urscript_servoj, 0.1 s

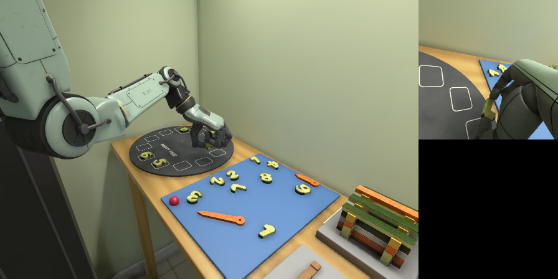R joints -88 1 95 -38 -86 75, 214 438 912, 3 1 -100, 97 23 4, 22, tips 22 28 129, 22 85 131, 8 53 80, -14 50 71. Torso joints 827. Base. Camera 415 -185 1270, -28 85 -44, 95 32 0
servoj([-1.5439, 0.0207, 1.6621, -0.6573, -1.4969, 1.3048])
rq_move(205)
set_thumb([0.022, 0.028, 0.129])
set_index([0.022, 0.085, 0.131])
set_middle([0.008, 0.053, 0.080])
set_ring([-0.014, 0.050, 0.071])
set_torso([0.827])
set_base([0.000, 0.000, 0.0000])

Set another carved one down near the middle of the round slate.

servoj([-1.6809, 0.1066, 1.5302, -0.6725, -1.6096, 1.5073])
rq_move(213)
set_thumb([0.022, 0.029, 0.128])
set_index([0.022, 0.082, 0.130])
